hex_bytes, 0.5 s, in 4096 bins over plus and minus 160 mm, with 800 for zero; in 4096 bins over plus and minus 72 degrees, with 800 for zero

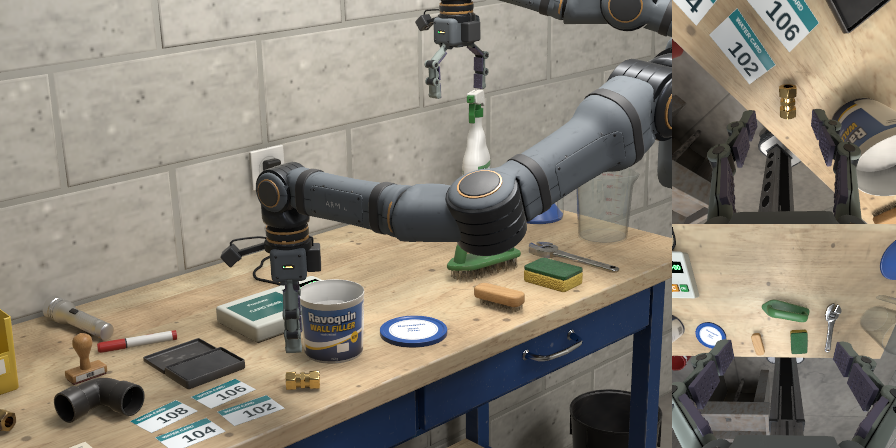R 213 392 1966, 0 100 0, 78 0 63, 106. L -94 646 1459, 0 100 0, -1 0 100, 63. Camera 1643, -1 31 95, 100 5 0

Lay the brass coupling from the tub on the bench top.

80080180080080080000187270C5098028047FF0BA
